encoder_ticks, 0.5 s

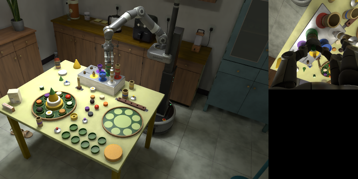R joints -27 41 39 81 -45 77 -78, 442 507 1131, -3 5 -100, -55 83 6, 12, tips 0 -18 175, 30 97 176, 0 17 178, -30 99 175. Torso joints 872. Base. Camera -433 2090 2133, 27 -75 -60, -92 -39 8
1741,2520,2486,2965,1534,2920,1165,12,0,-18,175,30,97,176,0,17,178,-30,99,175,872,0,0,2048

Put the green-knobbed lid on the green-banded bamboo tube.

1740,2513,2488,2956,1534,2937,1155,24,0,-25,176,30,101,174,0,24,178,-30,103,173,871,0,0,2048
